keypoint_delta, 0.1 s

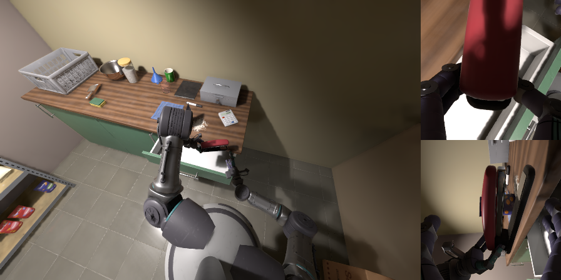R 92 618 303, -23 0 97, 0 100 0, 81, tips 0 -46 96, 8 46 97, -8 46 97. L -35 624 364, 65 75 16, 23 0 -97, 23, tips 0 16 95, 8 -18 97, -8 -17 96. Camera 1505, 0 84 55, 100 0 0

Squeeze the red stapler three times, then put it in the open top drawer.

R496503509507509504497500498t500500500i500500500m500500500 L499499499499499515506499486t500469479i500531482m500530485
